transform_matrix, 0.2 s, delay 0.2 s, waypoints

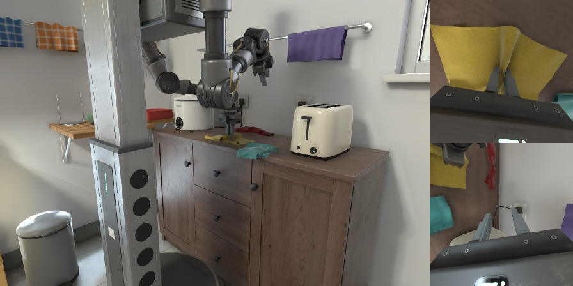R 496 -149 1099, 69 22 -69, 66 20 72, 42. L 483 41 816, 0 0 -100, -5 -100 0, 13. Base. Camera -491 -780 1080, 71 67 -23, 69 -73 -1
right matrix: -0.298 0.661 0.688 0.496 0.955 0.205 0.216 -0.149 0.002 0.721 -0.692 1.099; gripper: 0.042
left matrix: 0.999 -0.046 -0.002 0.483 -0.046 -0.999 0.001 0.041 -0.002 -0.001 -1.000 0.816; gripper: 0.013
base: 0.000 0.000 0.000

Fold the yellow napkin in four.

right matrix: -0.296 0.661 0.690 0.496 0.955 0.205 0.214 -0.148 0.000 0.722 -0.692 1.098
left matrix: 0.999 -0.045 0.002 0.483 -0.045 -0.999 0.000 0.041 0.002 0.000 -1.000 0.815; gripper: 0.005
